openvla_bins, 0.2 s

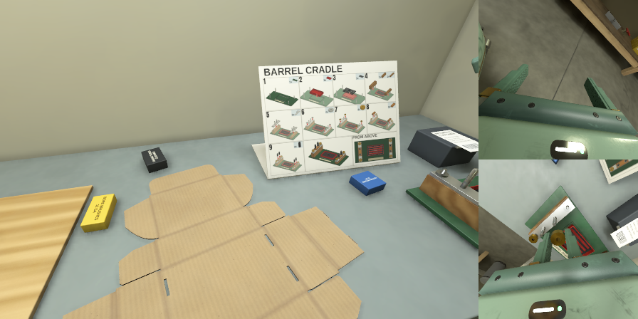R 495 -36 418, 0 82 57, 27 -55 80, 26. L -285 940 135, 29 88 -38, -82 2 -57, 110. Base. Head -14 34. Camera 1235, 0 -83 -56

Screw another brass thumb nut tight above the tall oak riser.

122 140 152 128 129 129 0 128 128 128 128 128 128 255 128 128 128 128 128
